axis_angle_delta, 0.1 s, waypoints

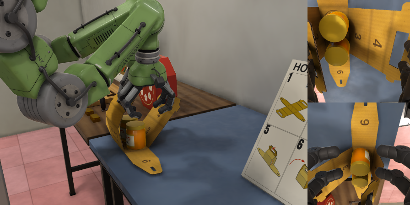R 310 -61 137, 2 20 -98, -99 13 0, 47, tips 18 -32 131, 18 31 131, -18 32 131, -18 -32 131. L 380 76 139, 0 0 -100, 99 -16 0, 126, tips 18 74 147, 18 -75 146, -18 -75 146, -18 74 146. Base. Camera -110 -845 439, 47 83 -29, 86 -51 -8

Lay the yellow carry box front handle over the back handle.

right position: 1.1 4.9 1.5; rotation: 0.96 -0.15 0.24 4.8; gripper: 4.7; thumb: 0.0 0.0 0.0; index: 0.0 0.1 0.0; middle: 0.0 -0.1 0.0; ring: 0.0 0.0 0.0
left position: 0.1 0.0 -0.1; rotation: 0.14 0.57 0.81 0.7; thumb: 0.0 0.0 -0.1; index: 0.0 -0.3 -0.2; middle: 0.0 0.1 0.0; ring: 0.0 0.0 0.0
base: 0.0 0.0 0.0
